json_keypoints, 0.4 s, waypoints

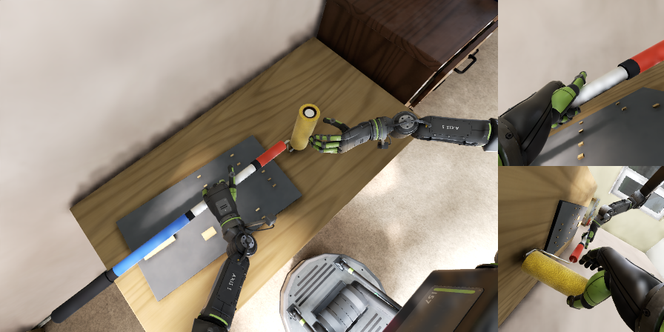R 553 -217 955, 94 24 -25, -26 96 -6, 72, tips 15 4 124, 21 91 126, 4 91 125, -12 92 122, -27 91 108. L 646 107 883, 63 -28 -72, -73 10 -68, 0, tips 64 -97 78, 21 -32 68, 5 -31 58, -11 -30 51, -28 -39 66. Base. Camera 387 213 1668, 29 -25 -92, -66 -76 0
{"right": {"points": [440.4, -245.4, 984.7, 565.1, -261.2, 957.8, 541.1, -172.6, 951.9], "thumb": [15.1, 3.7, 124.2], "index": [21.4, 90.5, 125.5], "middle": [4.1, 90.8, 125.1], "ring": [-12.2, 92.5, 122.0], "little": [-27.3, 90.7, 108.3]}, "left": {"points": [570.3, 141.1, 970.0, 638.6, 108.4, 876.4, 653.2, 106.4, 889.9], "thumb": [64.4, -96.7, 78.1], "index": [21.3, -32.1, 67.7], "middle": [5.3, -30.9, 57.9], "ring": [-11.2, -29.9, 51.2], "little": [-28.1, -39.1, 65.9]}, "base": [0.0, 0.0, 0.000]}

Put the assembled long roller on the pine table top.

{"right": {"points": [420.3, -256.1, 1002.0, 540.9, -263.6, 973.4, 528.4, -201.1, 975.4], "thumb": [16.2, 26.1, 123.2], "index": [20.3, 76.2, 125.5], "middle": [4.1, 80.2, 125.1], "ring": [-12.2, 78.4, 122.0], "little": [-27.4, 80.6, 109.0]}, "left": {"points": [564.7, 126.3, 992.9, 629.0, 92.0, 897.1, 644.3, 90.5, 909.9], "thumb": [64.6, -95.0, 79.9], "index": [21.5, -33.0, 63.2], "middle": [5.2, -34.8, 56.5], "ring": [-11.5, -31.4, 48.8], "little": [-28.6, -40.5, 62.5]}, "base": [0.0, -0.2, 0.000]}
